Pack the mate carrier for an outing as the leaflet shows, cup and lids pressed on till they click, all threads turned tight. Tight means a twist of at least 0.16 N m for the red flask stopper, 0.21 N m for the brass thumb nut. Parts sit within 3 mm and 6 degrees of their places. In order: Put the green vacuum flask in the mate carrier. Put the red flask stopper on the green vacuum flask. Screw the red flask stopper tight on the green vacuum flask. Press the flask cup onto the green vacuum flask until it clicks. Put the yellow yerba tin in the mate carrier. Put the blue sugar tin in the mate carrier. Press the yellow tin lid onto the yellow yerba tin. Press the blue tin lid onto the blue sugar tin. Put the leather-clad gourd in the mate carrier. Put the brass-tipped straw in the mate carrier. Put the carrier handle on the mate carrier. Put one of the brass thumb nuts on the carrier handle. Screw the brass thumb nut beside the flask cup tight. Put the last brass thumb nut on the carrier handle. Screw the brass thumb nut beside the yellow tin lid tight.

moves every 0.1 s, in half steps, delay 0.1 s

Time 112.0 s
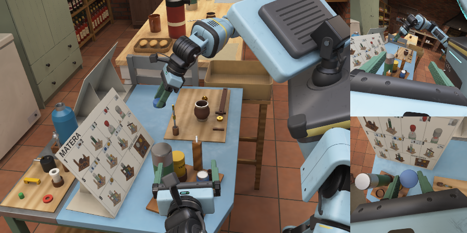C535 R474660497448585490480500598045e561612553 L499636392504507600600496496110e547686316

R552554422499482502500
R558562431500484500500
R561568439498486499500
R562570445498486499500
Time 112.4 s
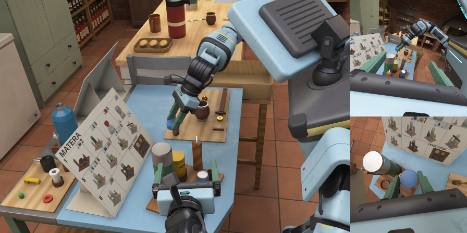C535 R486673481449584483468500595045e559614552 L499636392504507600600496496110e547686316

R564572449500486500500e483522492
R566572450500486500500e480524489
R564572452500486500500e479534488 Le499500502
R562568455500488500500e476538486
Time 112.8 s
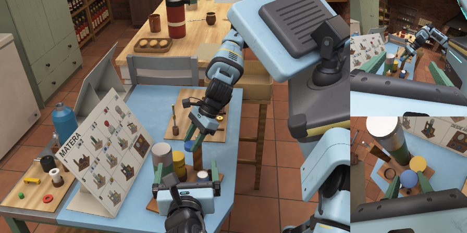C535 R500689469451584477458500591045e555619550 L499636392504507600600496496110e547686316

R554560461500490500500e475540480
R538542472e482534488
R525528482498496499500e489522491
R512510492
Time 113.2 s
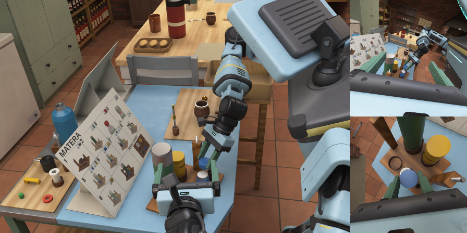C535 R511701461453584474452500588045e550628547 L499636392504507600600496496110e547686316

hold
hold
hold
R489502494
R480506487
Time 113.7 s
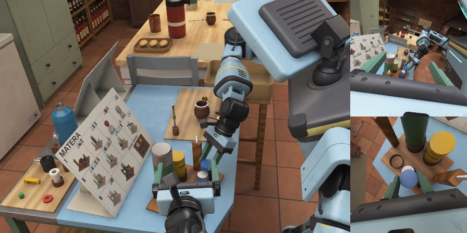C535 R512701461453584474452501588045e550628546 L499636392504507600600496496110e547686316

R480516484503500500500
R483524486
R491528493
R497528498
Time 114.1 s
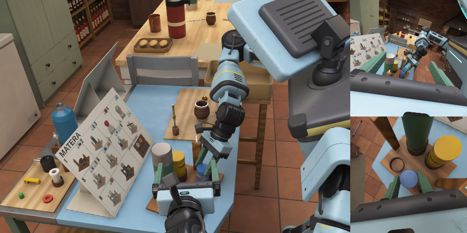C535 R507705458453585475452500588045e546632542 L499636392504507600600496496110e547686316

R500526500
R500520500e497510498
hold
R500510500
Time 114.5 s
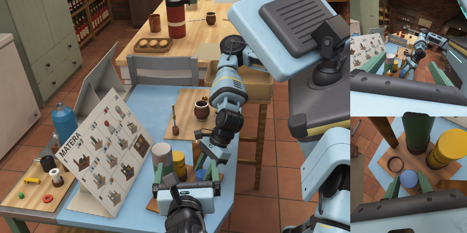C535 R507709458453584475452499588045e545634542 L499636392504507600600496496110e547686316

hold
R500508500
R500508500
R500510500
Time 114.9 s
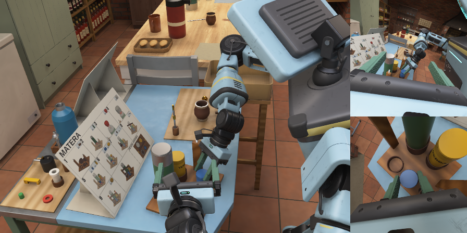C535 R507710458453584475452499588045e545634541 L499636392504507600600496496110e547686316

R500514500
R500518500
R500520500
R500522500
hold
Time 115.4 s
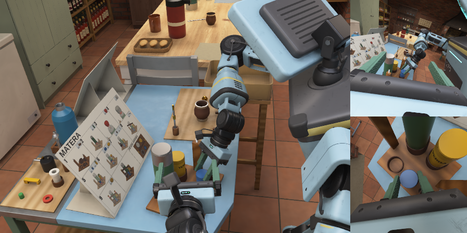C535 R507710458452584475452499588045e545635542 L499636392504507600600496496110e547686316

hold
R500524500
R500526500
R500528500
R502530501
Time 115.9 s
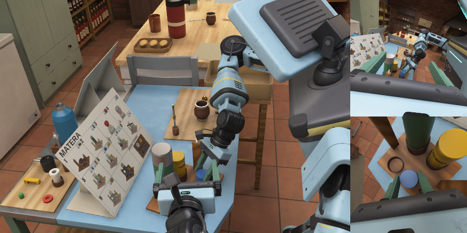C535 R507710458451584474452499588045e545635542 L499636392504507600600496496110e547686316

hold
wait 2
R502514501
R502504501
R502502501
